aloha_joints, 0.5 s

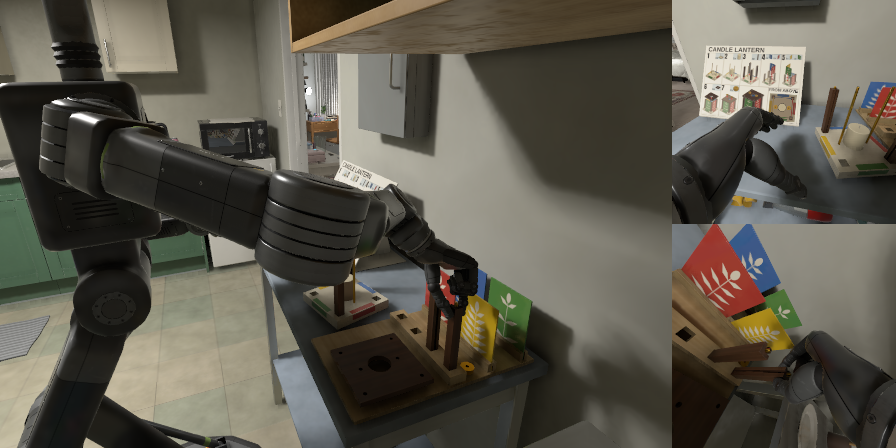R joints 73 54 -92 98 32 -73 54, 526 -351 154, -3 -42 -91, 100 -6 0, 4, tips 15 32 124, 16 58 126, 7 44 68, -9 40 60, -21 39 54. L joints -30 19 -10 130 -4 -31 61, 339 154 111, 46 -52 -71, -88 -39 -29, 96, tips 15 12 123, 21 -106 124, 4 -106 125, -13 -107 122, -28 -104 102. Torso joints 395. Base. Camera 94 -794 540, 38 86 -35, 91 -42 -2
[-0.531, 0.335, -0.178, 2.272, -0.072, -0.535, 1.058, 1.00, 0.015, 0.012, 0.123, 0.021, -0.106, 0.124, 0.004, -0.106, 0.125, -0.013, -0.107, 0.122, -0.028, -0.104, 0.102, 1.277, 0.936, -1.608, 1.719, 0.564, -1.268, 0.948, 0.04, 0.015, 0.032, 0.124, 0.016, 0.058, 0.126, 0.007, 0.044, 0.068, -0.009, 0.040, 0.060, -0.021, 0.039, 0.054, 0.395, 0.000, 0.000, 0.000]

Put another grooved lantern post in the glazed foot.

[-0.532, 0.335, -0.178, 2.272, -0.072, -0.535, 1.058, 1.00, 0.015, 0.012, 0.123, 0.021, -0.106, 0.124, 0.004, -0.106, 0.125, -0.013, -0.107, 0.122, -0.028, -0.104, 0.102, 1.326, 1.009, -1.578, 1.889, 0.607, -1.277, 0.840, 0.00, 0.018, 0.060, 0.111, 0.022, 0.028, 0.111, 0.007, 0.044, 0.063, -0.010, 0.041, 0.057, -0.021, 0.041, 0.051, 0.395, 0.000, 0.000, 0.000]
